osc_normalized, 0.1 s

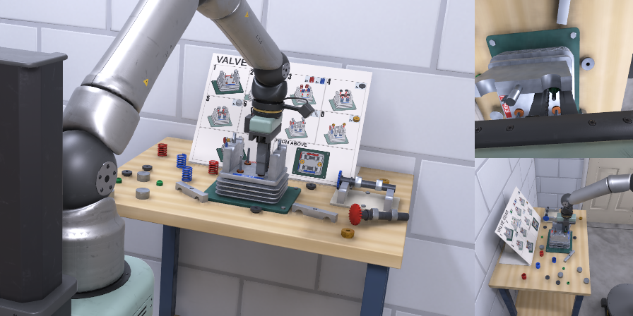R 610 -144 80, 0 0 -100, -100 0 0, 14. Camera -808 -461 545, 92 24 -29, 28 -96 8

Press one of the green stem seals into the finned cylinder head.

[0.000, 0.000, 0.000, 0.000, 0.000, 0.000, 1.00]
